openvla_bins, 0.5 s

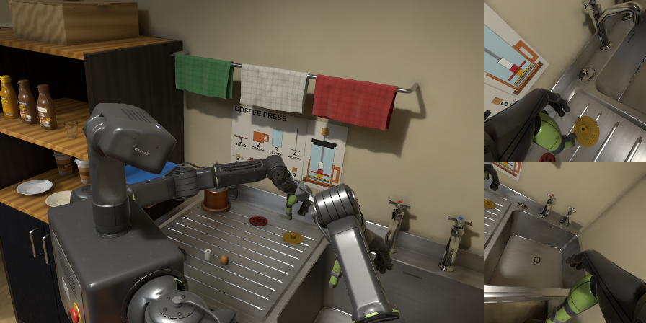R 231 230 864, -5 92 40, 82 -19 54, 96, tips 15 -12 123, 21 106 124, 4 106 125, -13 107 122, -28 104 102. L 186 182 1438, -5 92 40, -79 21 -57, 40, tips 15 -19 124, 23 -75 125, 6 -74 125, -10 -40 66, -21 -39 59. Base. Camera 832, 4 -92 -40

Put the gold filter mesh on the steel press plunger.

128 128 128 128 128 128 255 128 128 128 128 128 128 128 128 128 128 128 128 128 128 128 128 159 140 128 128 128 107 128 128 128 128 128 128 128 128 128 128 128 128 128 128 128 128 128 128
